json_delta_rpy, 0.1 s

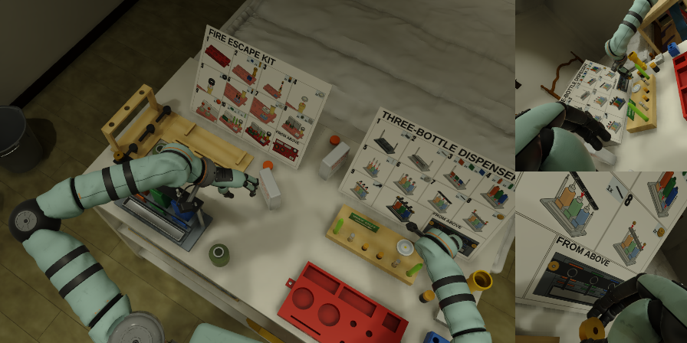R 705 -244 65, 0 -1 -100, 81 -59 1, 19, tips 11 21 105, 20 52 105, 5 53 106. L 486 250 265, 14 -16 -98, -63 75 -22, 37, tips 13 -14 104, 20 -64 106, 5 -64 106. Base. Camera 159 -6 1192, 38 24 -89, 54 -84 0

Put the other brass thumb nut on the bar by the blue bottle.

{"right": {"position": {"x": -5.6, "y": 10.9, "z": 11.7}, "rotation": {"roll": -0.1, "pitch": 0.0, "yaw": 7.6}, "grip": 0.05, "thumb": {"thumb_x": 0.0, "thumb_y": 2.0, "thumb_z": 0.0}, "index": {"index_x": 0.0, "index_y": -1.0, "index_z": 0.0}, "middle": {"middle_x": -1.0, "middle_y": -1.0, "middle_z": 0.0}}}
